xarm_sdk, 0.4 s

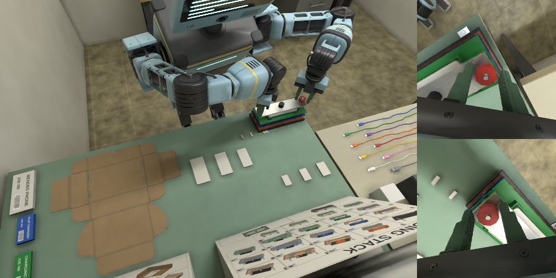R 355 111 96, 0 -1 -100, -77 64 0, 37. L 383 303 98, 0 0 -100, 79 62 0, 37. Base. Camera 817 -348 867, -47 23 -85, 44 90 0
right.set_servo_cartesian([354.5, 110.7, 96.1, -179.9, -0.3, -130.0])
right.set_gripper_position(288)
left.set_servo_cartesian([382.7, 302.5, 97.6, -179.9, 0.0, 128.1])
left.set_gripper_position(288)
base.move(0.0, 0.0, 0.0)

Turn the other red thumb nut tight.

right.set_servo_cartesian([353.9, 110.8, 95.7, -180.3, -0.1, -79.3])
left.set_servo_cartesian([382.4, 302.6, 96.5, -180.0, -0.1, 175.5])
base.move(0.1, -0.2, 0.0)
